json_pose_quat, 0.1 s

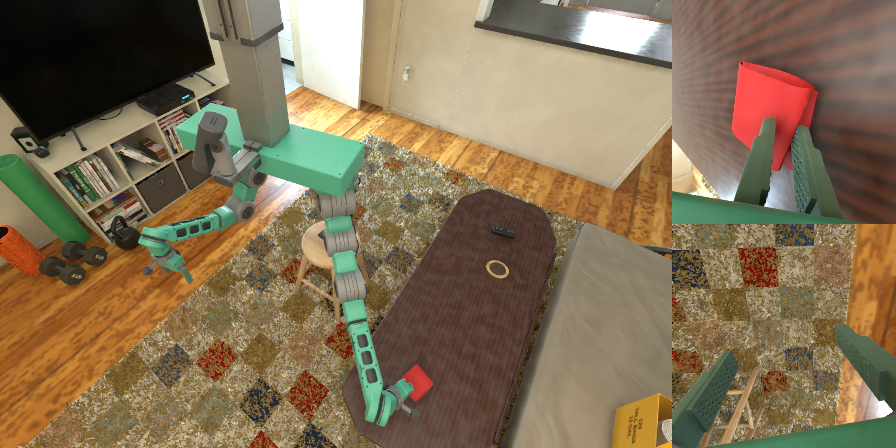R 330 -320 587, 0 0 -100, 0 -100 0, 104. L 307 667 450, -62 34 -71, 62 -34 -70, 18. Base. Camera 716 570 1733, -60 -28 -75, -42 91 0
{"right": {"position": [0.330, -0.320, 0.587], "rotation": [0.000, -1.000, 0.000, 0.000], "gripper": 0.104}, "left": {"position": [0.307, 0.667, 0.450], "rotation": [0.329, -0.796, -0.470, 0.193], "gripper": 0.018}, "base": [0.000, 0.000, 0.000]}

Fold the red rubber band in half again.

{"right": {"position": [0.330, -0.320, 0.588]}, "left": {"position": [0.322, 0.658, 0.471], "rotation": [0.316, -0.801, -0.473, 0.186], "gripper": 0.020}}
